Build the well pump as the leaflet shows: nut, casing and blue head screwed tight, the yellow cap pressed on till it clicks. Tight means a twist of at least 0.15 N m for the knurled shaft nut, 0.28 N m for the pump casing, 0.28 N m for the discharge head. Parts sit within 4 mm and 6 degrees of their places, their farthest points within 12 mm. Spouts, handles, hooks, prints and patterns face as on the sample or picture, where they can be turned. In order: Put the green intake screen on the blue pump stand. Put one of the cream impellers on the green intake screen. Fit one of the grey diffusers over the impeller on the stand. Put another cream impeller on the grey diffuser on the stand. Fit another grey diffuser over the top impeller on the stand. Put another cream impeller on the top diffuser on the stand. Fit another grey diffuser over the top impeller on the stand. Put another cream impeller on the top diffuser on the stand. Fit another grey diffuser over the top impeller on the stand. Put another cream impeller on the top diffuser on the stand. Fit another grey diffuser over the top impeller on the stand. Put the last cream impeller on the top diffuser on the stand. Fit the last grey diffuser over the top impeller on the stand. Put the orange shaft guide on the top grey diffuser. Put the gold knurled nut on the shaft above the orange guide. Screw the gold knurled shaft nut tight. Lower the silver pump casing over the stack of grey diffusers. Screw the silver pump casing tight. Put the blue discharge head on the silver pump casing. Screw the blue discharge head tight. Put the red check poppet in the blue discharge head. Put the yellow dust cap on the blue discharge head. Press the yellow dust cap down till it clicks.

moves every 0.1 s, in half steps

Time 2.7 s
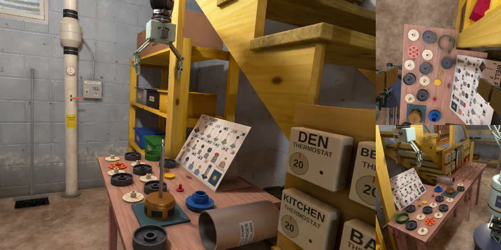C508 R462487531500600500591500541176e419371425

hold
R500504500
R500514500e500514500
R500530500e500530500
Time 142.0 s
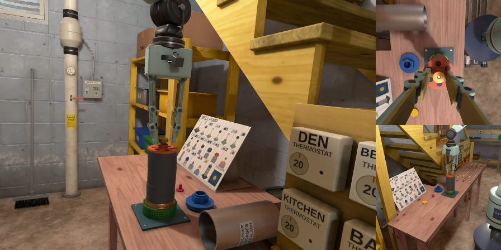C508 R482531419500600500404500470039e411375358

R500500500500416500500
R500498500500416500500
R500500500500416500500
R500500500500416500500
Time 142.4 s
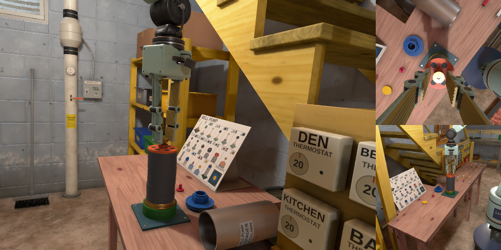C508 R482531419500600500445500416039e410375358

R500500500500416500500
R500500500500416500500
R500500500500416500500
R500500500500416500500
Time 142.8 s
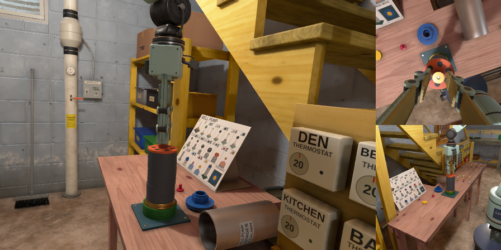C508 R482531419500600500504500400039e410375358

R500500500500416500500
R500500500500416500500
R500500500500416500500
R500500500500416500500
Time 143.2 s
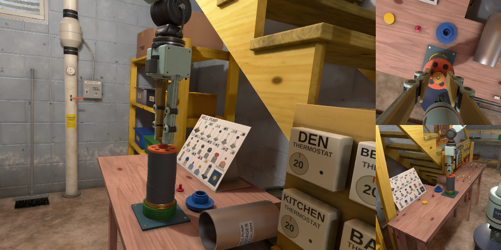C508 R482531419500600501561501421039e411375358

R500500500499416498500
R500500500499414498500
R500500500500414500500
R500500500500416500500
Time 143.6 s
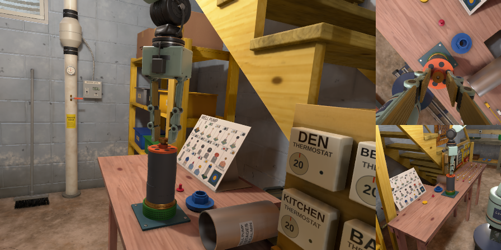C508 R482531419500600500596500472039e410375358

R500500500500416500500
R500500500500416500500
R500500500500416500500
R500500500500416500500
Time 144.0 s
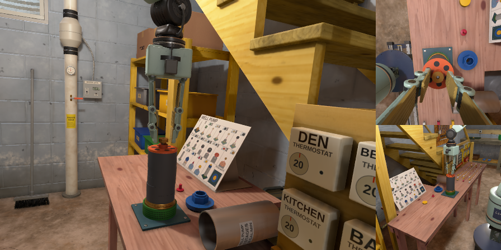C508 R482531419500600500595500532039e411375358

R500500500500416500500
R500500500500416500500
R500500500500416500500
R500500500499416498500
